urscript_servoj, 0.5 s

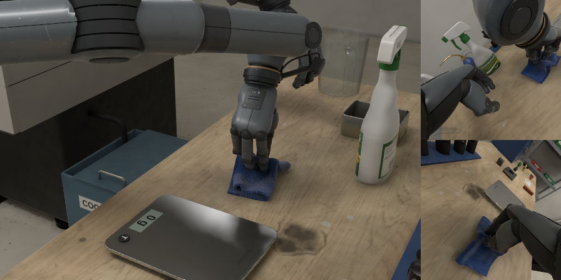R joints 91 45 -99 56 -83 103 -27, 612 -227 45, 8 8 -99, -60 -79 -11, 2, tips 17 31 124, 24 50 125, 6 50 123, -13 40 61. L joints 84 18 -53 51 80 -67 -10, 722 -65 136, -3 2 -100, -57 82 3, 30, tips 17 -23 124, 26 -70 125, 6 -70 125, -15 -70 121. Torso joints 621. Camera 322 -1056 536, 21 87 -45, 97 -24 -1
servoj([1.5885, 0.7793, -1.7211, 0.9730, -1.4550, 1.7981, -0.4706]) # right
rq_move(249) # right
set_thumb([0.017, 0.031, 0.124]) # right
set_index([0.024, 0.050, 0.125]) # right
set_middle([0.006, 0.050, 0.123]) # right
set_ring([-0.013, 0.040, 0.061]) # right
servoj([1.4580, 0.3153, -0.9184, 0.8871, 1.3878, -1.1664, -0.1818]) # left
rq_move(176) # left
set_thumb([0.017, -0.023, 0.124]) # left
set_index([0.026, -0.070, 0.125]) # left
set_middle([0.006, -0.070, 0.125]) # left
set_ring([-0.015, -0.070, 0.121]) # left
set_torso([0.621])

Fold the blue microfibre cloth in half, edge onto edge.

servoj([1.5979, 0.9449, -1.6302, 1.1426, -1.4084, 1.6733, -0.4412]) # right
rq_move(255) # right
set_thumb([0.022, 0.072, 0.104]) # right
set_index([0.022, 0.029, 0.115]) # right
set_middle([0.006, 0.035, 0.114]) # right
set_ring([-0.013, 0.041, 0.057]) # right
servoj([1.4571, 0.3164, -0.9189, 0.8911, 1.3864, -1.1663, -0.1793]) # left
set_thumb([0.017, -0.024, 0.123]) # left
set_ring([-0.014, -0.070, 0.121]) # left
